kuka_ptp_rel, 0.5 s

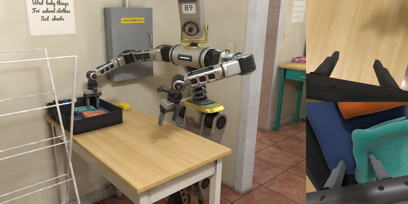R joints 76 66 -96 65 93 -67 -91, 465 -510 62, 5 0 -100, 100 1 5, 56. L joints 104 61 -118 108 107 -58 -48, 421 218 156, 2 -35 -94, -100 -6 0, 80. Torso joints 472. Base. Camera 1257 1225 631, -57 -77 -28, -80 60 -1

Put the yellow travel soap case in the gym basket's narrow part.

R: PTP_REL {A1 1.96, A2 1.52, A3 0.83, A4 2.54, A5 -1.16, A6 -2.16, A7 1.22}
